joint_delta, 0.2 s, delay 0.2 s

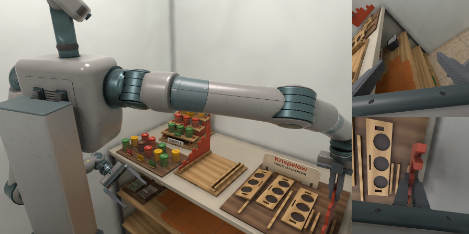R joints 61 91 -93 61 -78 61 -11, 321 -886 1008, -3 -8 -100, -34 -94 9, 9. L joints -24 2 -16 111 -121 84 -123, 209 -80 869, -15 -89 -44, -78 38 -50, 128. Torso joints 918. Base. Camera -537 -611 1629, 85 35 -38, 37 -93 -2

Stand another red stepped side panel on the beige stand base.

R515523549678405543678491 B500500500
